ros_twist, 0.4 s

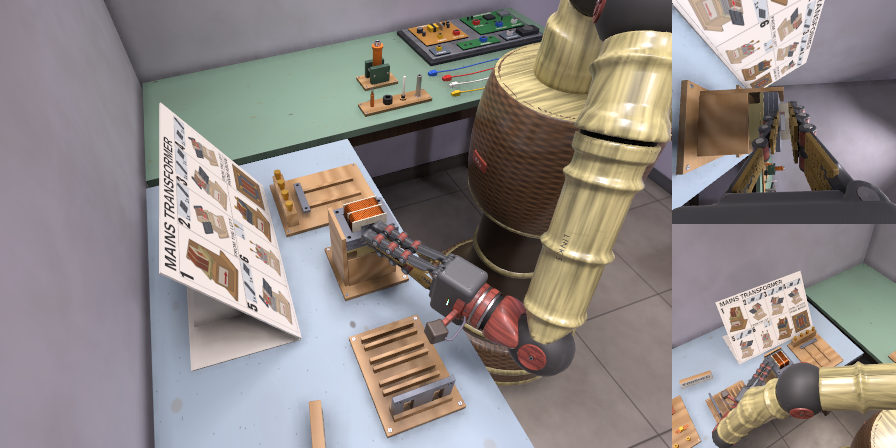R 531 271 145, 57 -82 2, -2 1 100, 15. Base. Camera 669 705 680, -11 -67 -73, -97 22 -6

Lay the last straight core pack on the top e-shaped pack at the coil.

twist: {linear: {x: -0.023, y: 0.030, z: 0.030}, angular: {x: 0.27, y: -0.17, z: 0.00}}
gripper: {position: 0.025}
cmd_vel: {linear: {x: 0.000, y: 0.000}, angular: {z: 0.000}}
